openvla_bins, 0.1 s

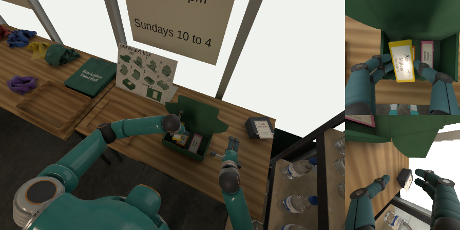R 272 147 791, 31 -38 87, 21 -87 -45, 53, tips 0 -36 145, 12 35 147, -12 34 146. L 30 80 872, 15 20 97, 90 38 -22, 43, tips 0 31 145, 12 -32 146, -12 -26 146. Base. Camera 904, 2 -56 -83

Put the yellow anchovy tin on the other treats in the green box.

128 128 128 128 128 128 108 128 128 128 128 128 128 128 128 128 138 131 128 129 128 127 57 128 128 128 128 128 128 128 128 128 128 128 128
